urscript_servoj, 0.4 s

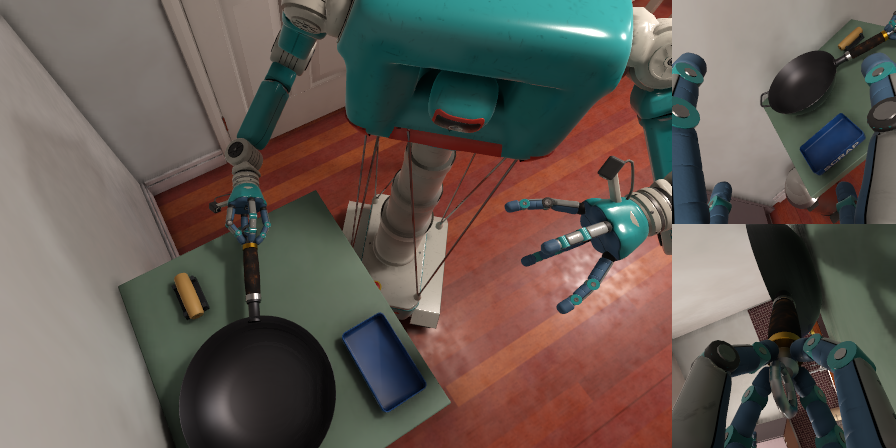R joints -33 19 7 108 133 -32 134, 336 -366 68, 94 34 -1, -32 87 -39, 17, tips 0 -15 123, 16 0 123, 0 15 124, -15 0 124. L joints 31 37 -7 139 69 -72 104, 394 110 370, 46 -82 -34, -84 -52 13, 126, tips 0 73 123, 73 0 123, 0 -73 123, -73 0 123. Torso joints 536. Camera 643 -123 881, -42 -7 -90, -20 98 1
servoj([-0.5678, 0.3381, 0.1195, 1.8806, 2.3211, -0.5580, 2.3422]) # right
rq_move(222) # right
set_thumb([0.000, -0.015, 0.123]) # right
set_index([0.016, 0.000, 0.123]) # right
set_middle([0.000, 0.015, 0.124]) # right
set_ring([-0.015, 0.000, 0.124]) # right
servoj([0.5484, 0.6382, -0.1166, 2.4286, 1.2011, -1.2622, 1.8199]) # left
rq_move(0) # left
set_thumb([0.000, 0.073, 0.123]) # left
set_index([0.073, 0.000, 0.123]) # left
set_middle([0.000, -0.073, 0.123]) # left
set_ring([-0.073, 0.000, 0.123]) # left
set_torso([0.536])

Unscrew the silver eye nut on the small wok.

servoj([-0.5415, 0.2036, 0.2294, 1.8757, 2.1132, -0.6807, 1.7791]) # right
rq_move(255) # right
set_thumb([0.000, 0.009, 0.107]) # right
set_index([-0.018, 0.000, 0.098]) # right
set_middle([0.000, -0.017, 0.099]) # right
set_ring([0.018, 0.000, 0.098]) # right
servoj([0.5491, 0.6379, -0.1173, 2.4296, 1.2000, -1.2628, 1.8214]) # left
